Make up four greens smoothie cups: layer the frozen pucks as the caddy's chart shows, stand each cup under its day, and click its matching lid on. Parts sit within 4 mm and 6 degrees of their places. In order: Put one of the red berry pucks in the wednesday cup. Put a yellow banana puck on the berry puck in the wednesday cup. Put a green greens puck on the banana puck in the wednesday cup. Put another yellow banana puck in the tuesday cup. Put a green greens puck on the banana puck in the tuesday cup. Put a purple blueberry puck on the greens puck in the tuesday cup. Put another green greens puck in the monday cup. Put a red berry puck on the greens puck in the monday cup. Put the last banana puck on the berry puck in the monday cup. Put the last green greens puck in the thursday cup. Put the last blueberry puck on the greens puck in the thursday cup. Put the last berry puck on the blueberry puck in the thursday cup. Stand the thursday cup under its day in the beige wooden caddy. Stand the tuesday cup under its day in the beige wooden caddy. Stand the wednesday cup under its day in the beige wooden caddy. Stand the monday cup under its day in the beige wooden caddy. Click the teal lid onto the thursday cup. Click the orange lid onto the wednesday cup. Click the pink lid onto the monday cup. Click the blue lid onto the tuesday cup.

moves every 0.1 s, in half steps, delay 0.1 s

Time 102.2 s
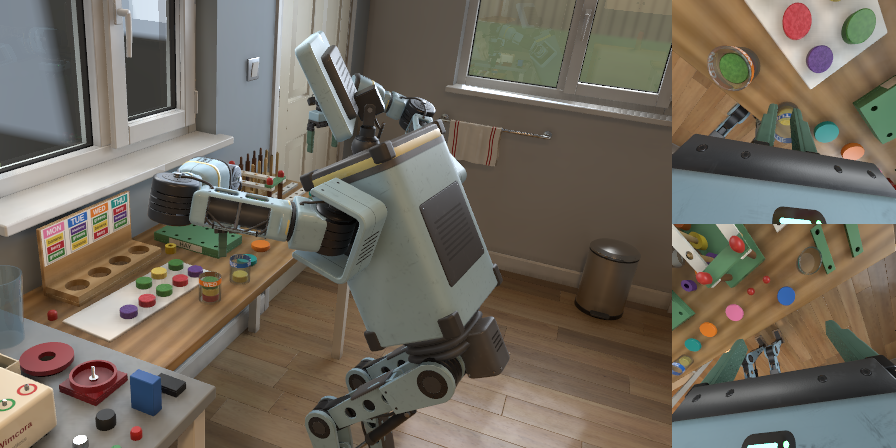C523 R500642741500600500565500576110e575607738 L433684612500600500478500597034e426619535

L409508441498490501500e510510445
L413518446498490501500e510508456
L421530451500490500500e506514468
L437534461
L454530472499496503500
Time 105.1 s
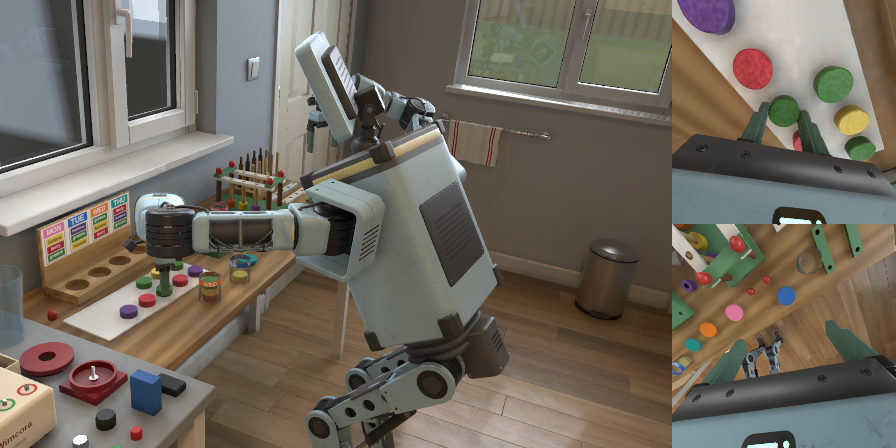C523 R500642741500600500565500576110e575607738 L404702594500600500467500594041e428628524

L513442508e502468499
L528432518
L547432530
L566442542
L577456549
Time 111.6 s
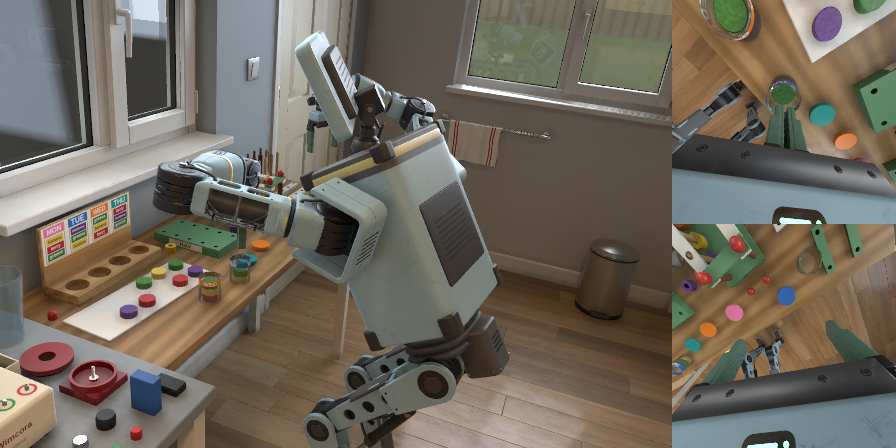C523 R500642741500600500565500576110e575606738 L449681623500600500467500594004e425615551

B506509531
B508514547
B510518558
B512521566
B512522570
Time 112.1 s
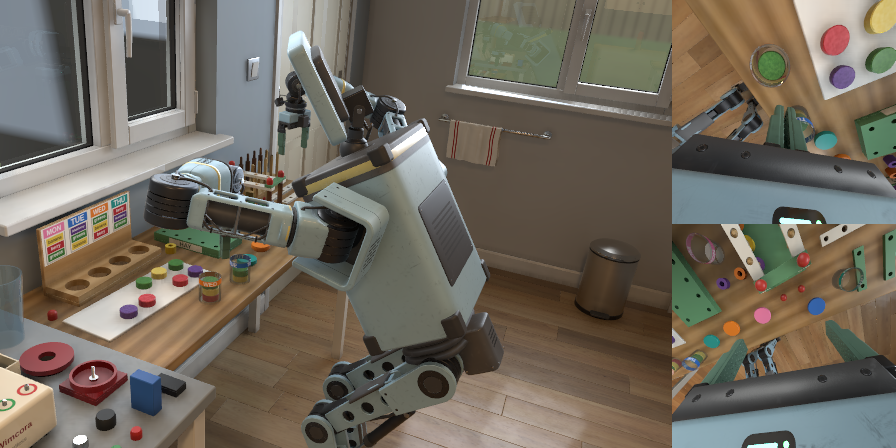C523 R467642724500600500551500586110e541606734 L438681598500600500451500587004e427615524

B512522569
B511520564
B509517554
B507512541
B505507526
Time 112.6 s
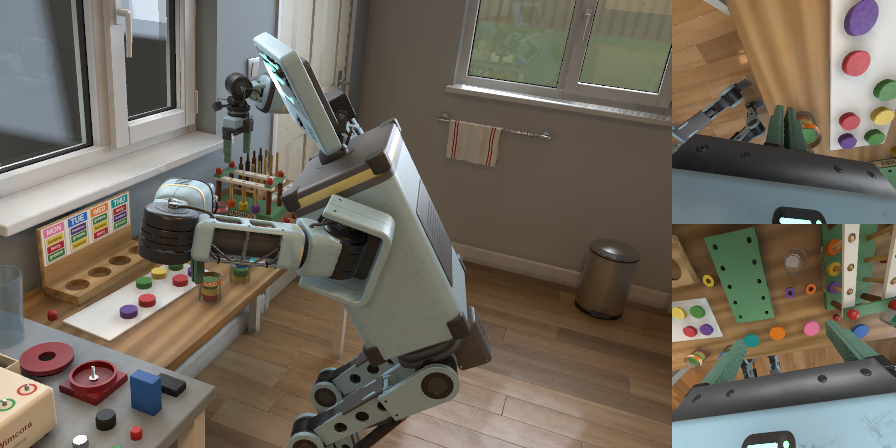C523 R431642694500600500531500595110e501606721 L430681566500600501433500574004e436615491

hold
hold
hold
hold
L499500498
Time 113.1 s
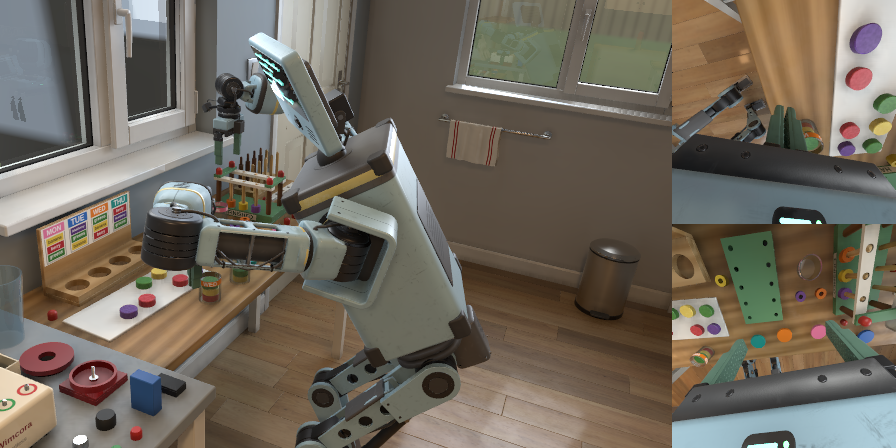C523 R429642693500600500529500596110e498606720 L430681564500600500432500573004e437615489

hold
hold
L498500501
L483504500
L466510501500502500500
L446518502
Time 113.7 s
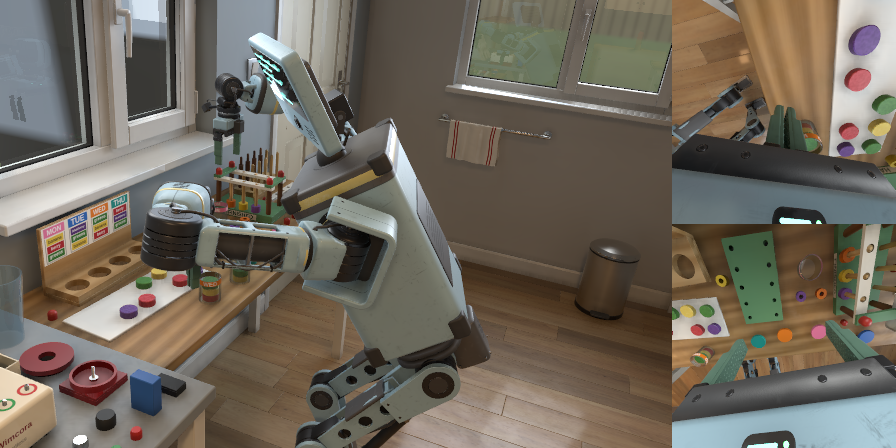C523 R429642692500600500529500596110e498606720 L428682564500600500432500573004e437616489

L429522502500504500540
L414526503500504500540
L406528504500504500540
L408528505499504503533e487514534
L414526503499506503500
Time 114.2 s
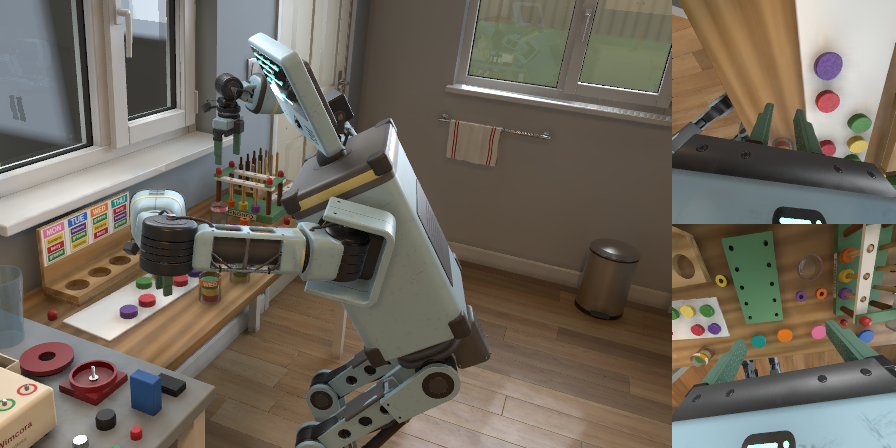C523 R429642692500600500529500596110e498607720 L407688565501600500434500575044e434622496

L429520502
L446516502500502500500
L465510502
L479506501
L490502501501502502500
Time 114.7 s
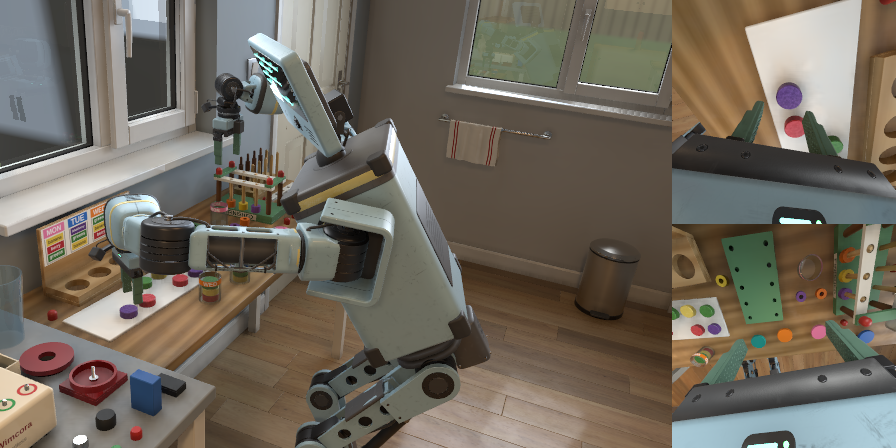C523 R429642692500600500529500596110e498607720 L392692565501600500436501577055e432625502

hold
L497500499
hold
hold
hold
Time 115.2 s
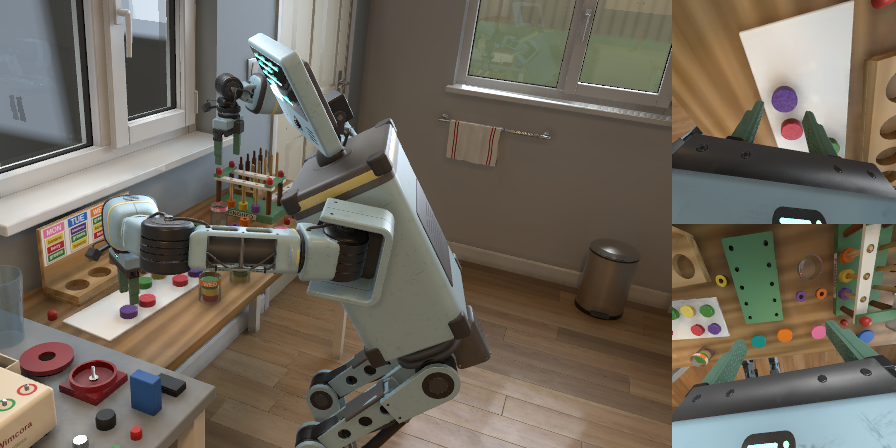C523 R429642692500600500529500596110e498607720 L391693565500600500437500578055e432625502

L499516498
L497534497
L497542497
L500536500
L500526500
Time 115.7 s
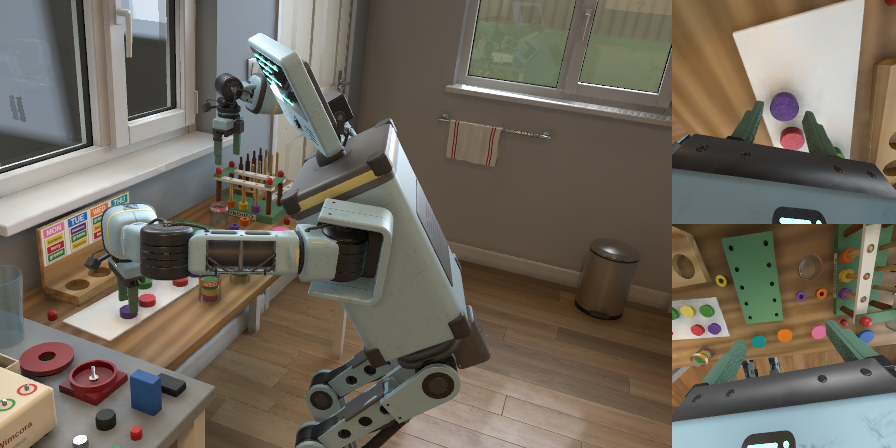C523 R429642692500600500529500596110e498607720 L390700564500600500437500578055e432629503

L500514500
L500506500
hold
hold
L500500500500500500482
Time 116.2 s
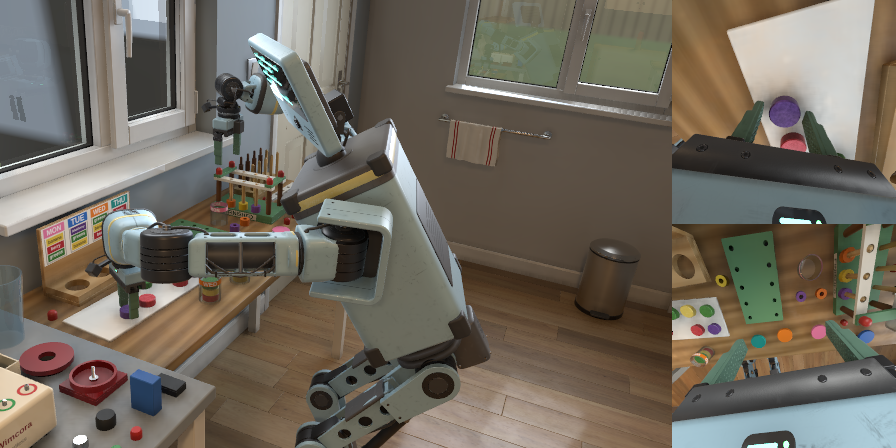C523 R429642692500600500529500596110e498607720 L390702564500600500437500578055e432630503

hold
hold
hold
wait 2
L501480502
L504460505
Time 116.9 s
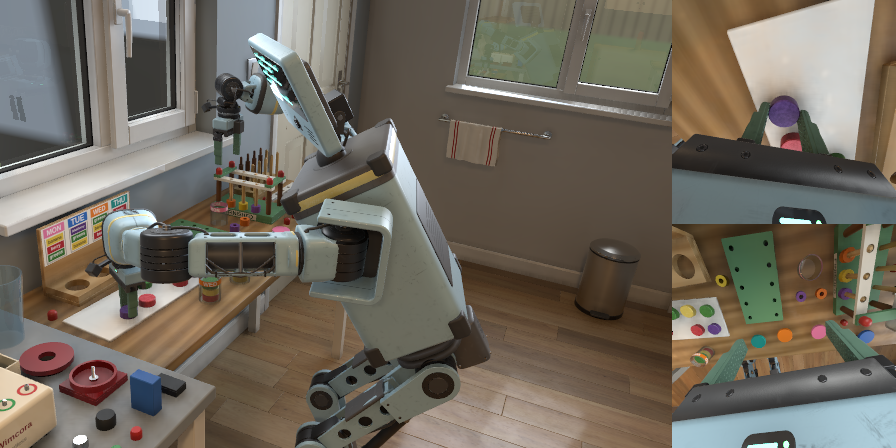C523 R429642692500600500529500596110e498607720 L390701565500600500437500578041e432630503

L516442516
L532436529
L550444550e498464520
L568460567e497466533
L577468575
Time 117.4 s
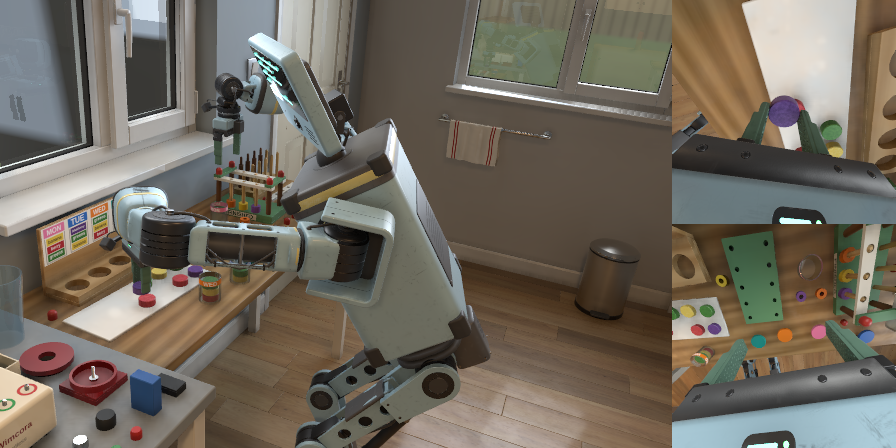C523 R429642692500600500529500596110e498606720 L398688573500600500437500578041e432623504

L577472575
L577476575
L577480575
L580488576
L580494578
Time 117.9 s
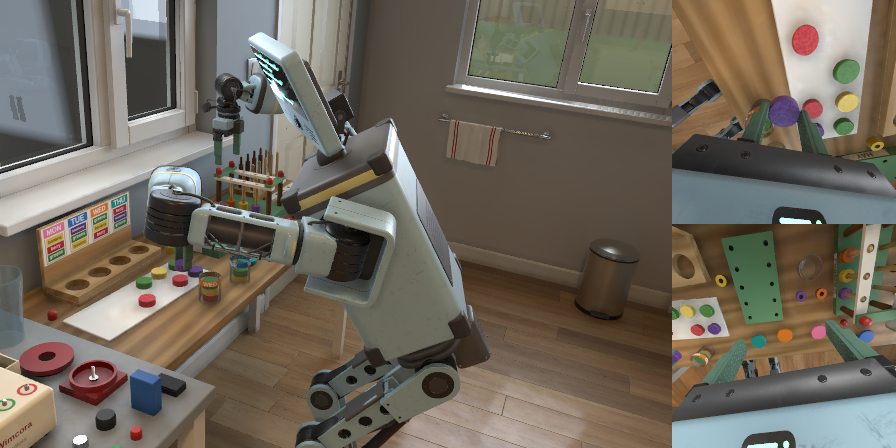C523 R429642692500600500529500596110e498606720 L419681593499600499437500578041e431617517

L580496578502500499500e506490570
L578498576e510488575
L577500573
L571500568
L560504555501500497500
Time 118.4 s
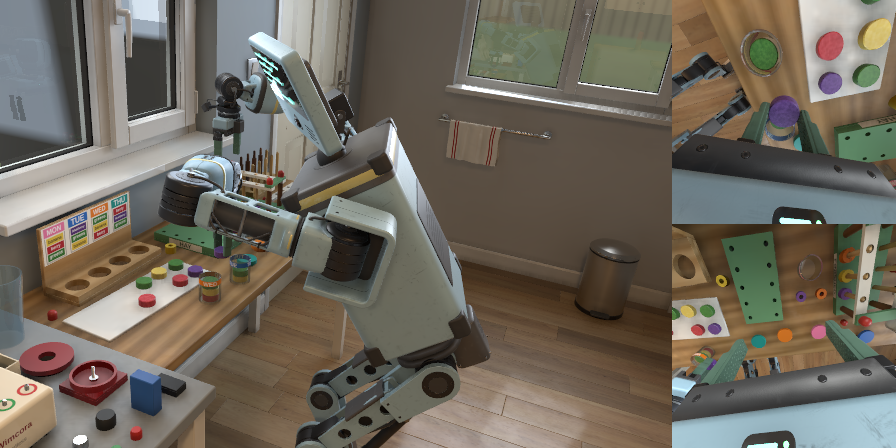C523 R429642692500600500529500596110e498606720 L440681613499600500437500577041e433615537

L545504543
L529504528
L517502517
L507500508
L504500505
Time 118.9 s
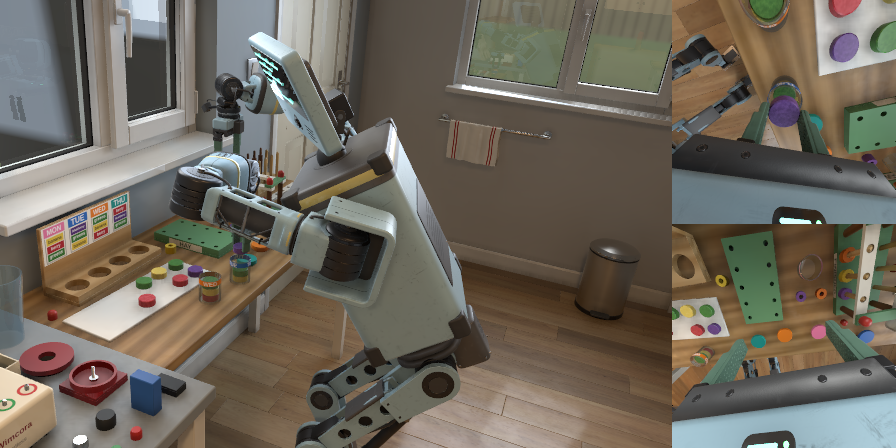C523 R429642692500600500529500596110e498606720 L449682622500600500437500577041e435616548

hold
hold
hold
L499514498
L499528498
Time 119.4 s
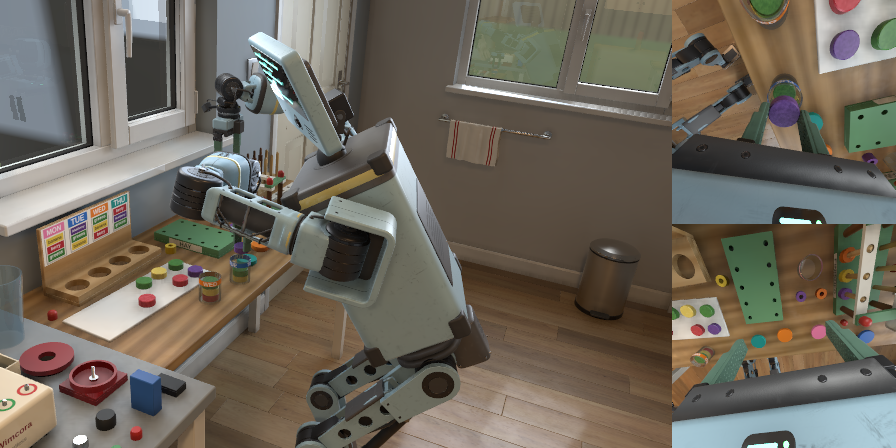C523 R429642692500600500529500596110e498606720 L449683622500600500437500577041e436617548

L500532500
L500528500
L500520500
L500510500500500500510
L500504500500500500506
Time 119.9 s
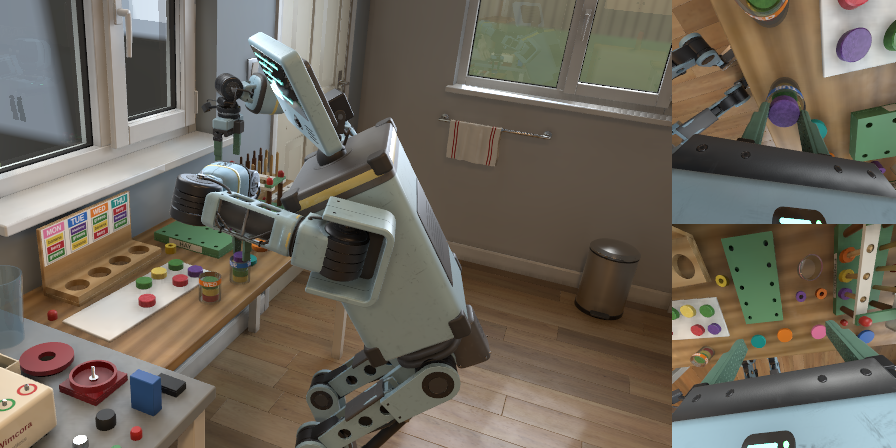C523 R429642692500600500529500596110e498606720 L449689622500600500437500577041e435620549

hold
L500500500
L500498500500500500460
hold
L500500500
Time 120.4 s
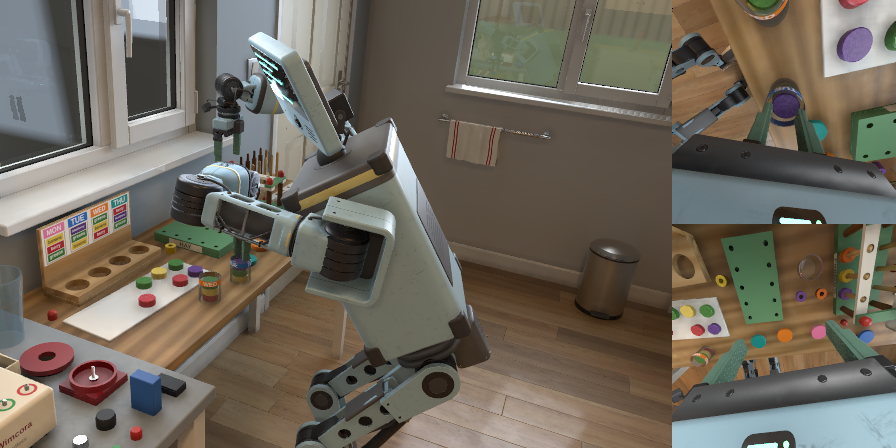C523 R429642692500600500529500596110e498606720 L449689622500600500437500577025e435620549

hold
hold
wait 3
L498512501
L498524501
L500524500
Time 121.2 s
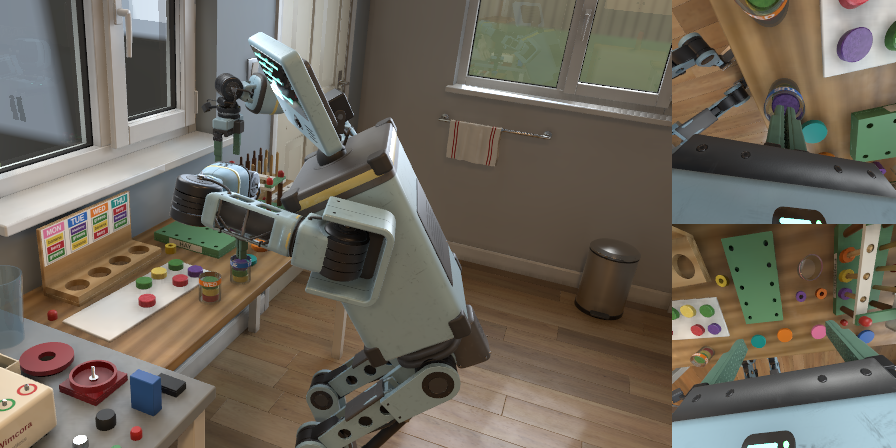C523 R429642692500600500529500596110e498606720 L449691622500600500437500577003e435622549

L500516500
L500508500
L502508499
L501508497
L503508497500500500500
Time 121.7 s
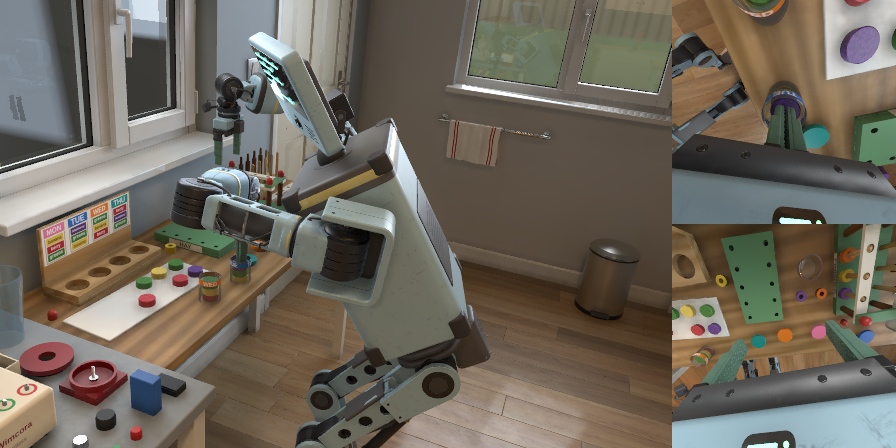C523 R429642692500600500529500596110e498606720 L449693622500600500437500577003e435622549

L503500497
L501492497
L500482500
L500476500
L500482500
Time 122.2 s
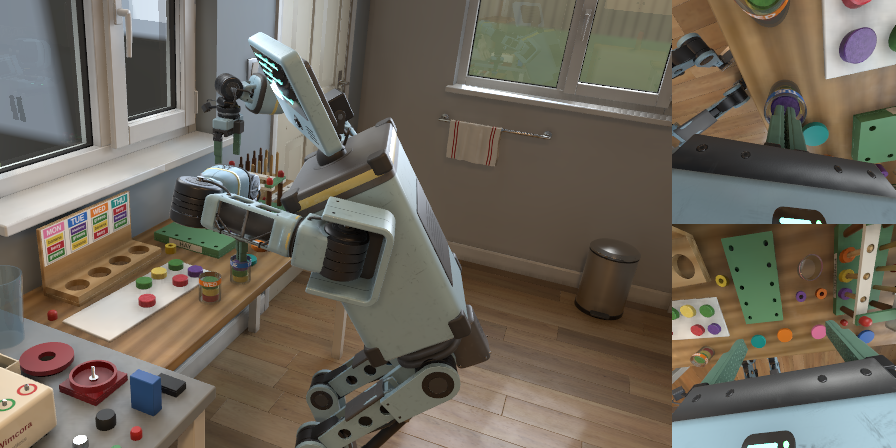C523 R429642692500600500529500596110e498606720 L449690622500600500437500577003e435621549

hold
hold
hold
R493508486500498500500 L496486489
R487518469500496500460 L491472475500502500500
R478528449500492500460 L482462455500506500500
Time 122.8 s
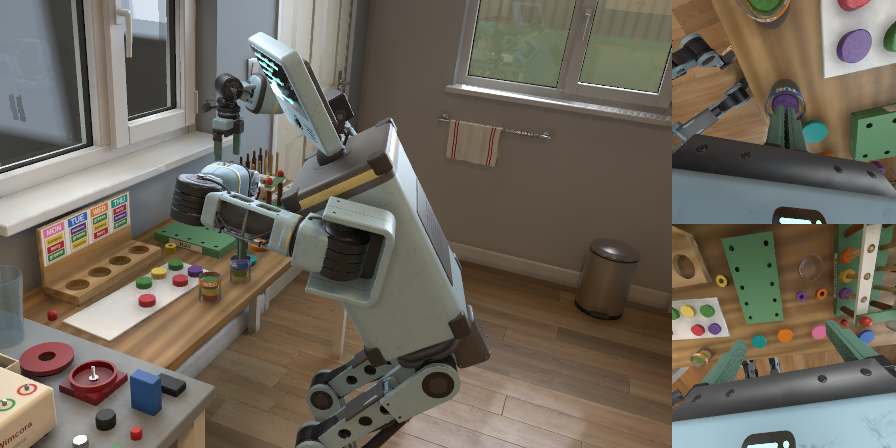C523 R429642692500600500529500596110e498606720 L449688621500600500437500577003e435619548

R470536434500490500460 L475460437500510500500e488470436
R466542423500488500461 L469460420500512500500e488470417
R464546415500488500500 L467464408500514500500e490478406
R461550414500488500500 L463468403500514500500e495484396
R461550414500488500500 L463468403498514501500e501486396
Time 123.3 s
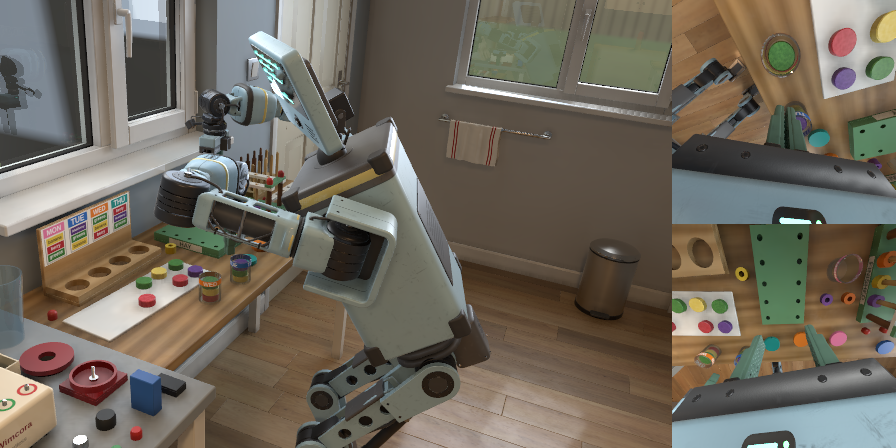C523 R421652674500600500520500598054e486606714 L442678603500600500444500583003e432613529

R461548414500488500500 L463468403498514501500e508490402
R461544414498488501500 L464466404498514501500e514488402
R463548413498488501500 L463468403498514501500e520490402
R463548413501486502500 L463468403500514500500e527492403
R462550416501486502500 L465468402499514498500
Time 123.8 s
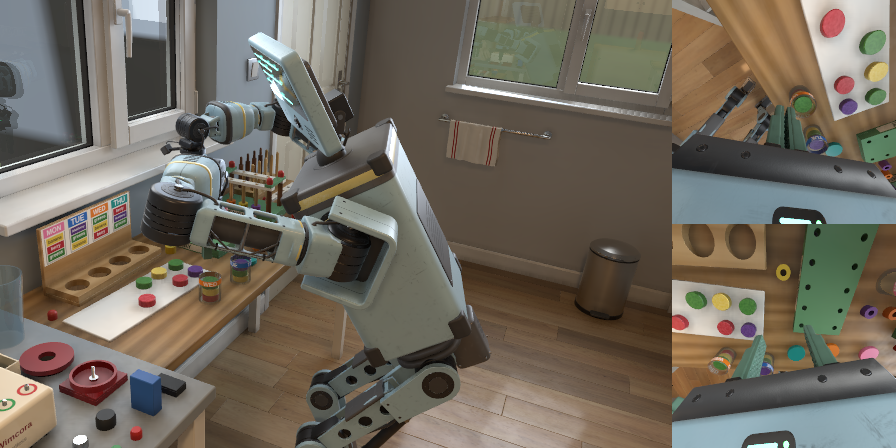C523 R409667648500600500508500600054e466609697 L432668575499600500457499590003e436609496

R462548416500488500500 L466468404498514501500
R461546414498488501500e448516425 L466468404498514501500
R461548414498488501500e450520420 L463468403498514501500
R461548414501488502500 L463466403498514501500
R462548416501488502500 L463466403498514501500
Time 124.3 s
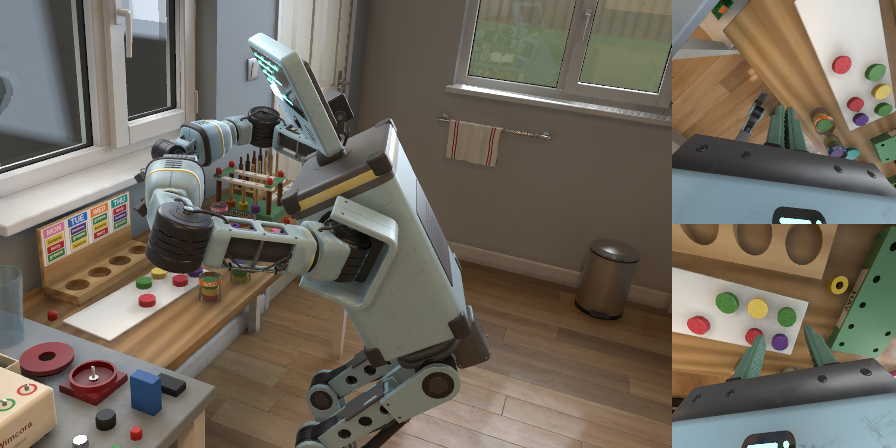C523 R400678627501600500497500600054e454613681 L424660551500600500468499595003e444610478

R463544420500488500500 L466468404498514501500
R466542423500488500500 L466468404498514501500e542502451
R473536435499490503500 L465468402498514501500e542502456
R479528452499492503500 L465466402499514498500e539502461
R485516469 L464466404499514498500
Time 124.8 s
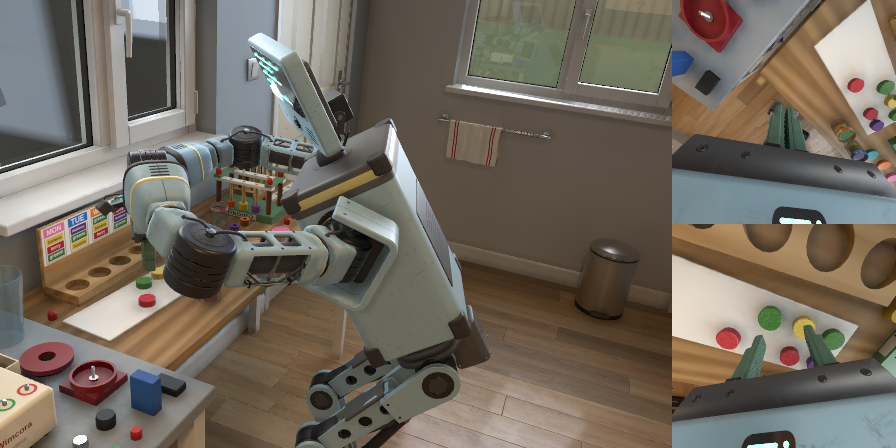C523 R391690606500600500486500599054e446622659 L415651525499600500481500598003e456612463

R491510482500498500500 L465468406498514501500
R495504491 L470472415498512501500
R499502496 L475476430498510501500
L483484451498506501500
L489490470498504501500
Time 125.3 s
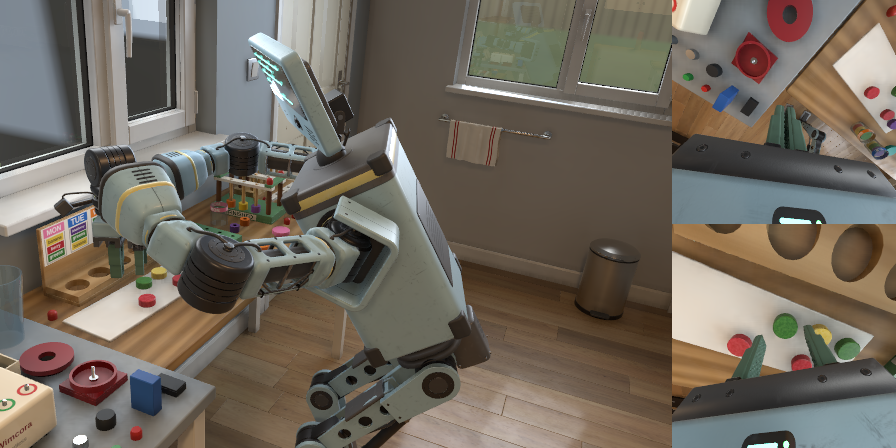C523 R389693602500600500484500599054e445625653 L407643502500600500492500600003e463613456

L495496487
R500500500
L500500500500500500500
hold
R500504500
R503518501
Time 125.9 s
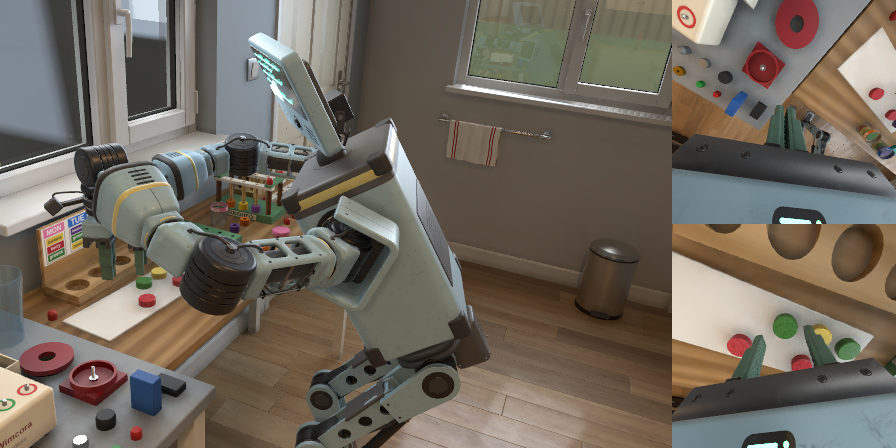C523 R389693602500600500484500599054e445625653 L406642498500600500494500600003e464613456

R505536502
R505544502
R503540501
R500528500
R500516500
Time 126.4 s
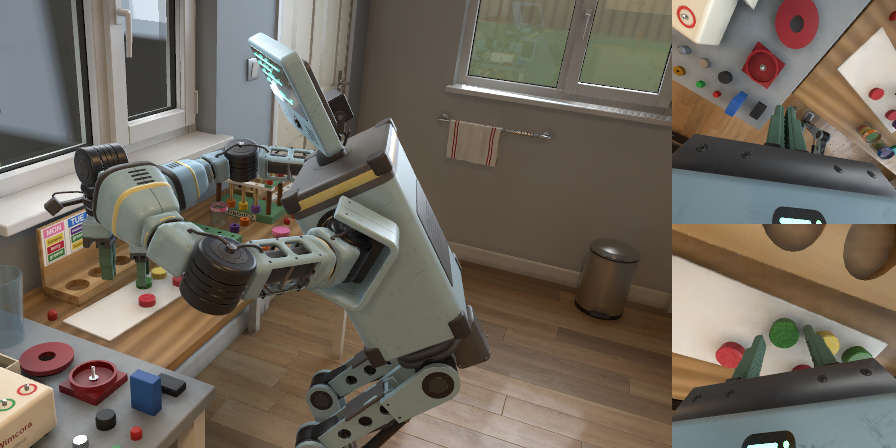C523 R390702602500600500484500599054e445629653 L406642498500600500494500600003e464613456

R500506500
hold
hold
R500500500500498500483
hold
R500500500500500500500
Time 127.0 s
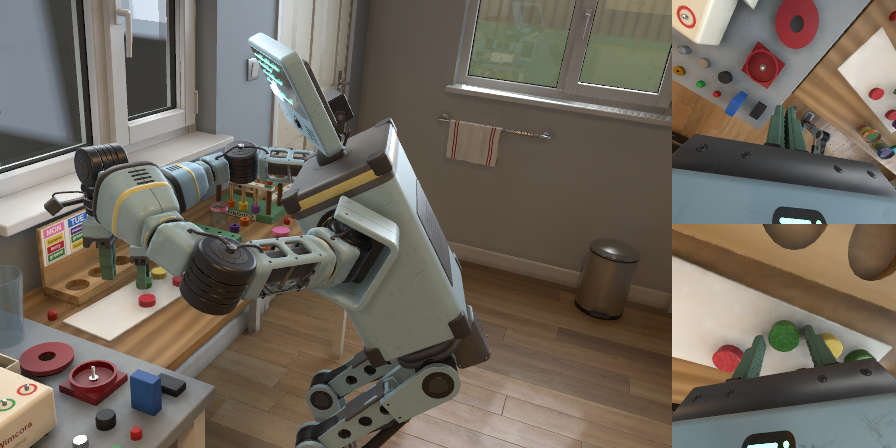C523 R390703602500600500484500599049e445631653 L406642498500600500494500600003e464613456

hold
hold
hold
R500482500
R502460506
R506442523500504500500
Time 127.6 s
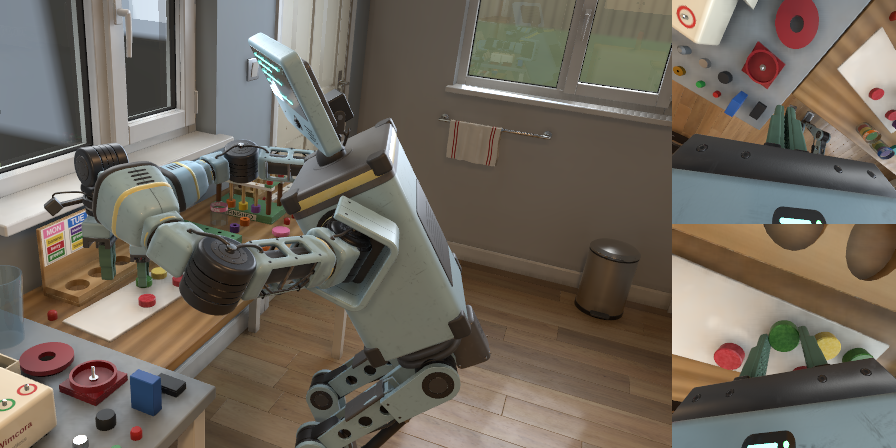C523 R390701602500600500484500599041e445630653 L406642498500600500494500600003e464613456

R512440547500506500500
R518454574500510500500
R523474596499512498500e526468591
R527486607499514498500
R528488609500514500500
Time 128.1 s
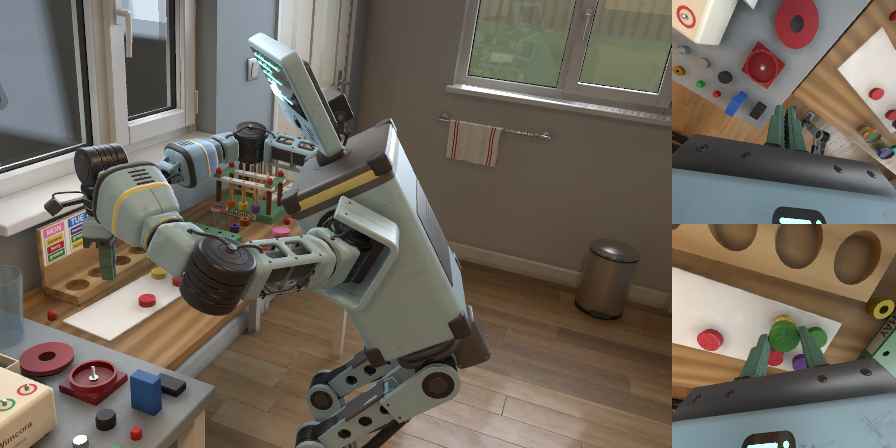C523 R395689623500600500493500600041e450620675 L406642498500600500494500600003e464613456

R527490607500514500500
R527490607501514497500
R527490607501514497500
R527490607500514500500e553490572
R527490607500514500500e556490567
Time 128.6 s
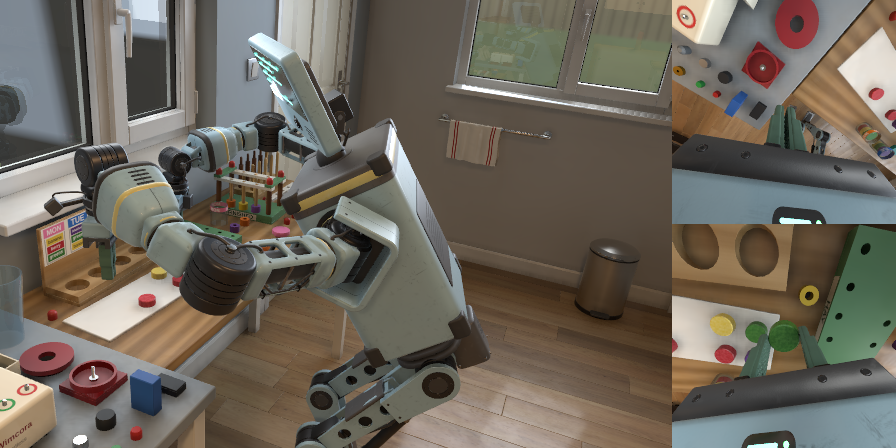C523 R401686649500600500505500600041e460618693 L406642498500600500494500600003e464613456

R527488607500514500500e555494561
R527490607502514499500
R527490607501514497500
R527488607500514500500
R527488607500514500500
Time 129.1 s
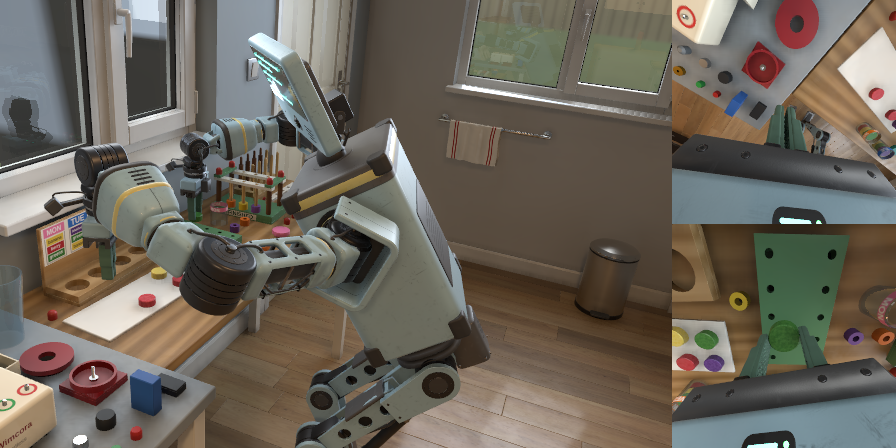C523 R409683677500600500518500598041e476617709 L406642498500600500494500600003e464613456

R527490607500514500500e551502535
R527492607500512500500e551498531
R526494603502512499500e545504526
R523498596502512499500
R519502578500510500500
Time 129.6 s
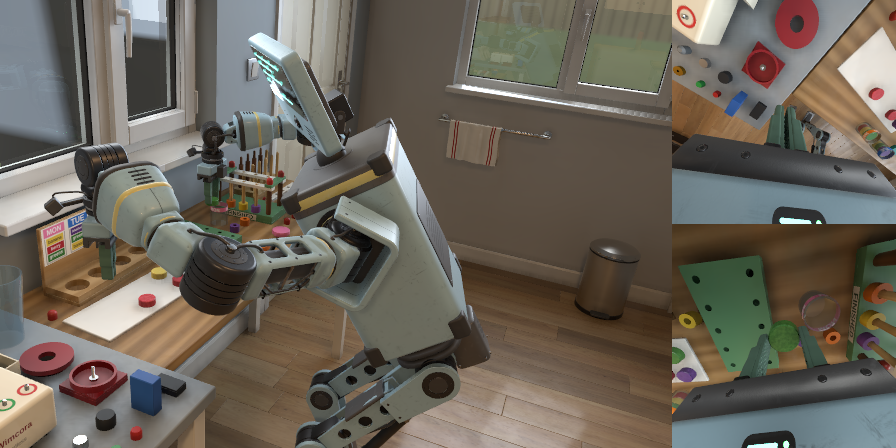C523 R416681708500600500530500595041e492619720 L406642498500600500494500600003e464613456

R518506562500508500500
R510502541502506499500
R506500523
R502500512500502500500
hold
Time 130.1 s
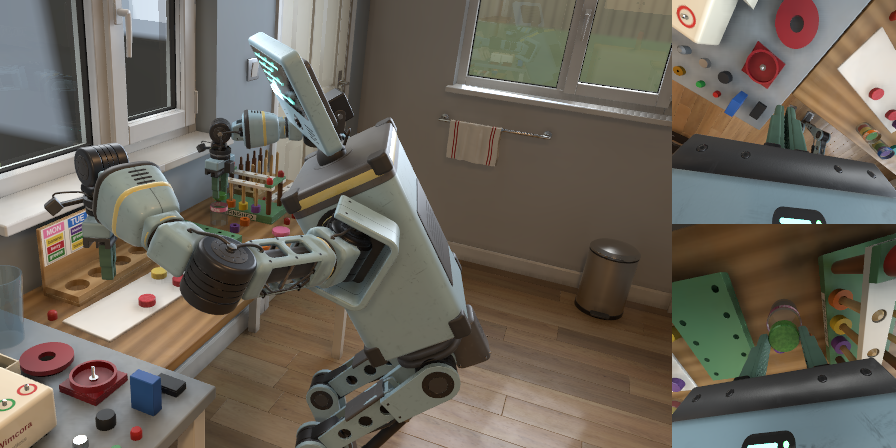C523 R419682718500600500535500594041e496621722 L406642498500600500494500600003e464613456

hold
R500500500
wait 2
R497512499
R497526499
R497530499
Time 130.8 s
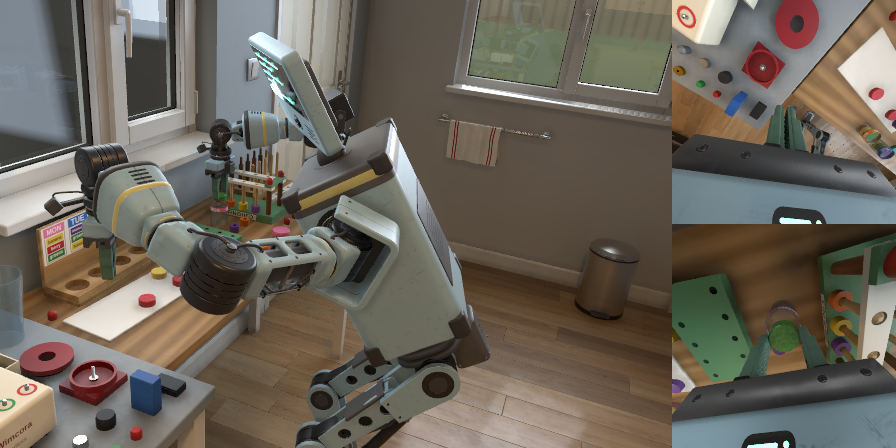C523 R419685718500600500535500594041e495621722 L406642498500600500494500600003e464613456

R497526499
R499518498
R500510500500500500510
R500504500500500500505
hold
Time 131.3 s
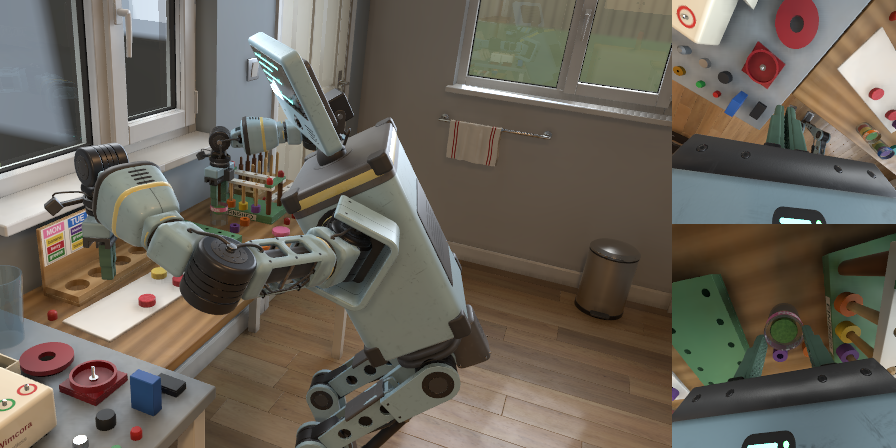C523 R418689718500600500535500594048e494623722 L406642498500600500494500600003e464613456

R500500500500500500461
hold
hold
hold
hold
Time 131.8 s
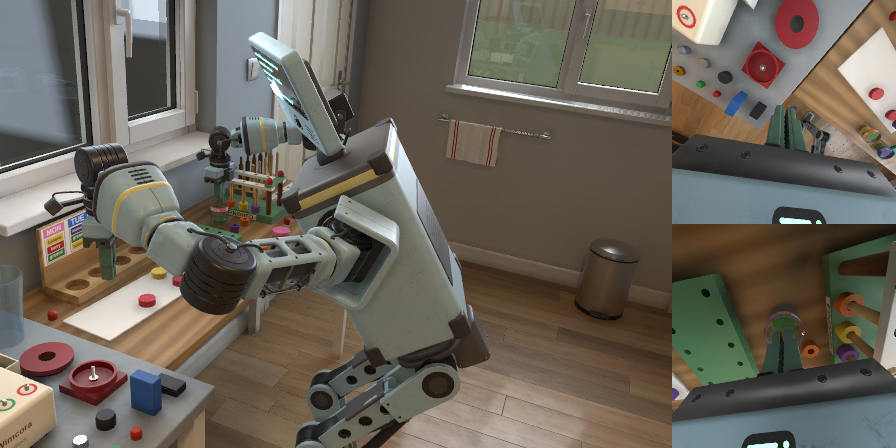C523 R418689718500600500535500594003e494623722 L406642498500600500494500600003e464613456

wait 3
R500524500
R502548499
R502560499e493512498
R500554500
R500538500
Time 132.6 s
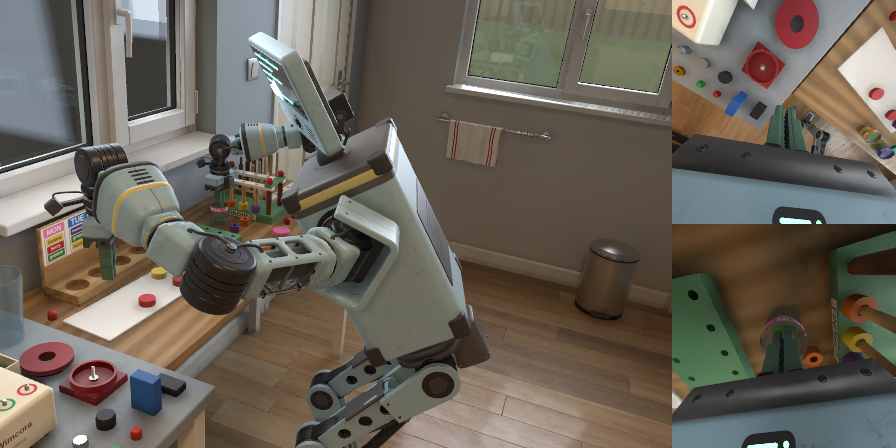C523 R419697718500600500535500594003e493625722 L406642498500600500494500600003e464613456

R500522500
R500510500
hold
R498506501
R498504501
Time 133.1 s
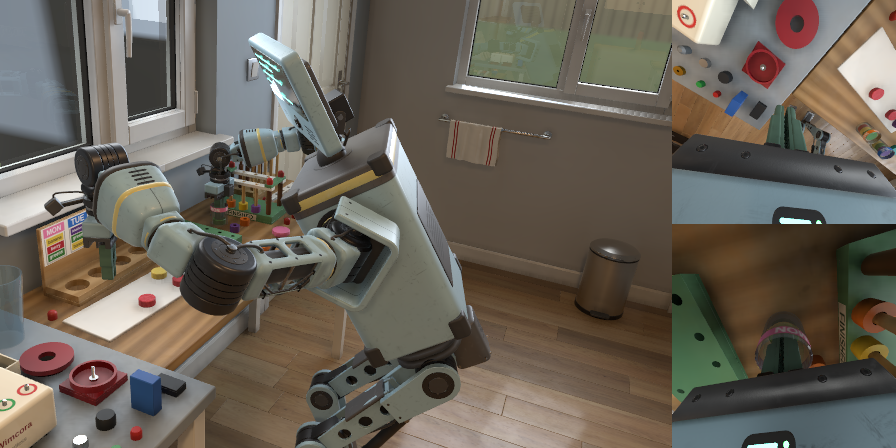C523 R418702718500600500535500594003e492627721 L406642498500600500494500600003e464613456

R498498501
R500484500
R500450500
R500424500
R500438500
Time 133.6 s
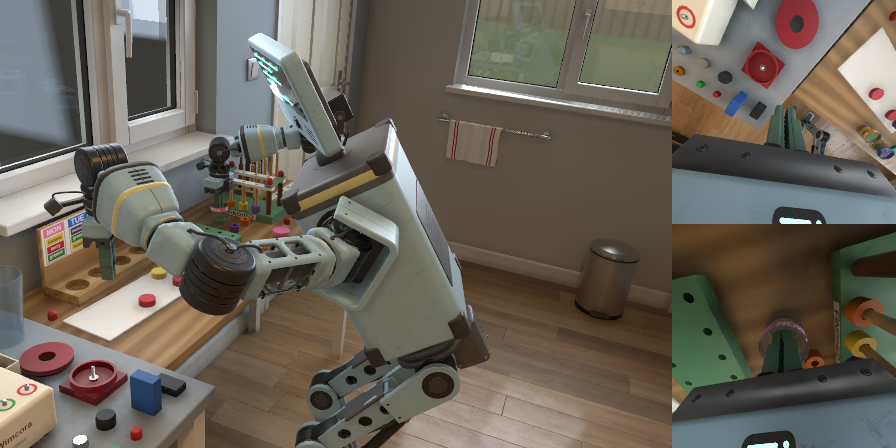C523 R418695718500600500535500594003e493625722 L406642498500600500494500600003e464613456

R500468500
hold
R500496500
hold
R500500500
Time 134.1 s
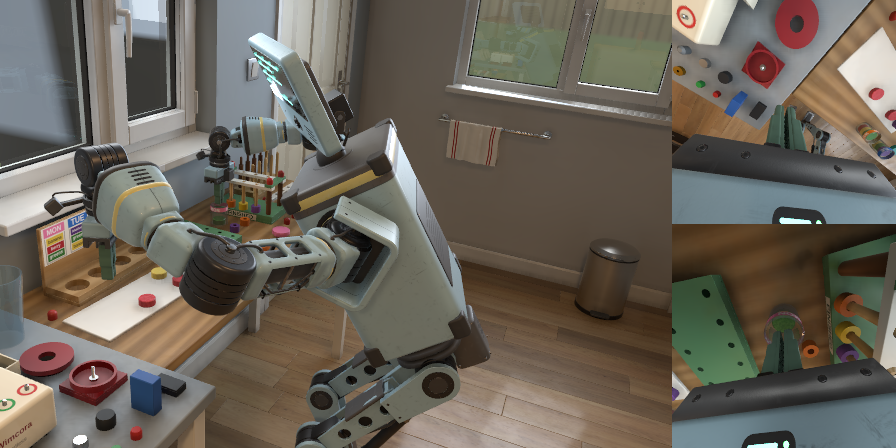C523 R418689718500600500535500594003e494623722 L406642498500600500494500600003e464613456

hold
hold
R499484490
R495470474
R490470448e491480493
R488482424500500500540
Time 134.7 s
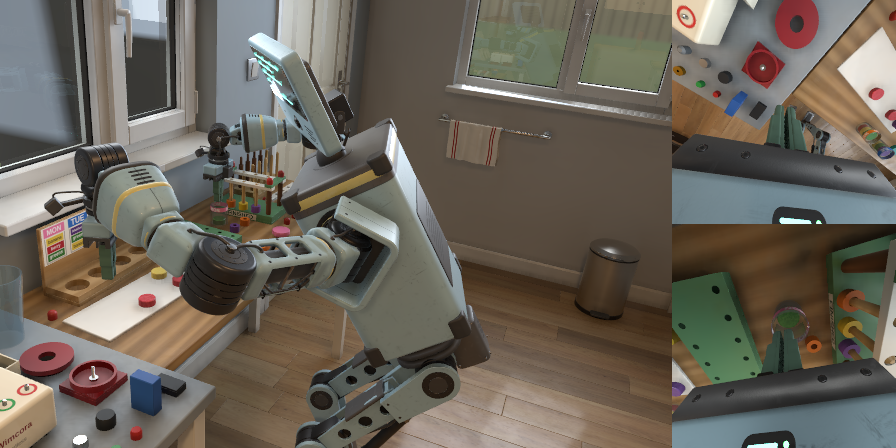C523 R417685714500600500535500594003e494622722 L406642498500600500494500600003e464613456

R485494403500500500540
R485504393500500500540
R484508389500500500536
R484508389e451490469
R482508390e449484463
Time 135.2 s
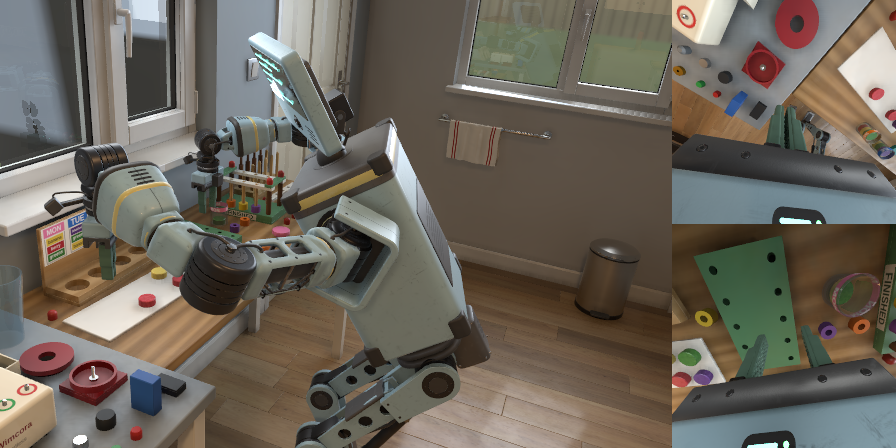C523 R413685685500600500535500594055e483618715 L406642498500600500494500600003e464613456

R482508390
R484510389
R484508389
R485510391
R482508390e445498439
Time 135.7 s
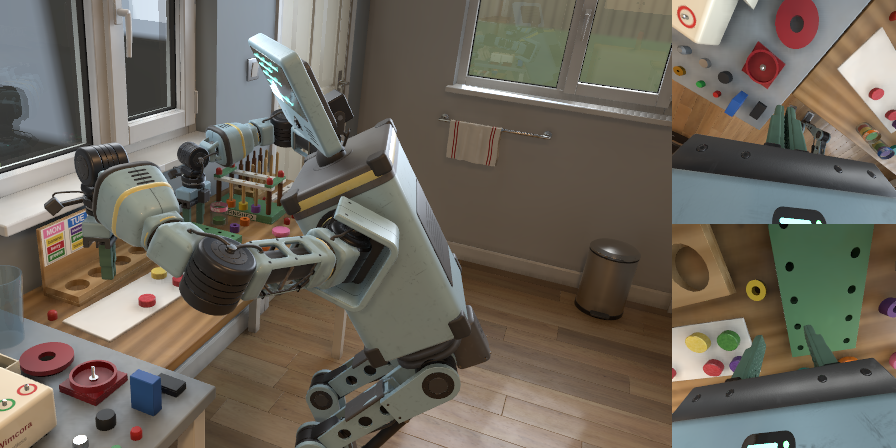C523 R409687655500600500535499594055e468617702 L406642498500600500494500600003e464613456

R484508389e447494434
R484510389e446498426
R483508392e449504422
R485510391e452508419
R484508389e460508417
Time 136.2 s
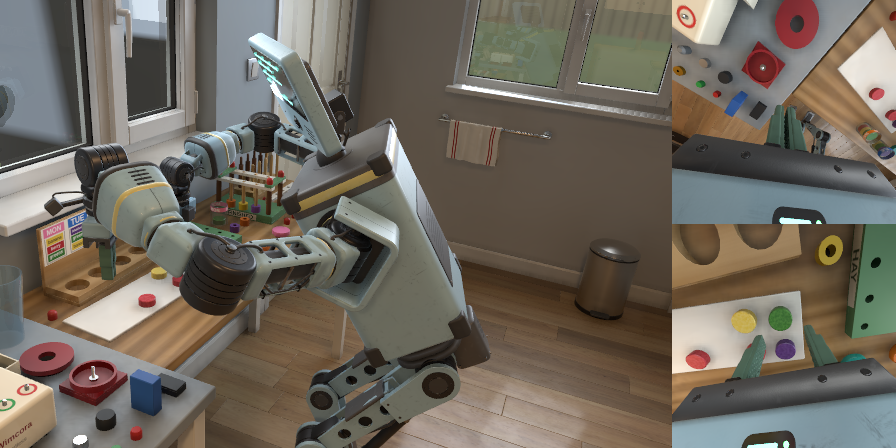C523 R405689629500600501535499594055e456617686 L406642498500600500494500600003e464613456

R484508389e461510408
R482508390e466514404
R483508392e474514403 Le504496499
R484508395e481514403
R486506401
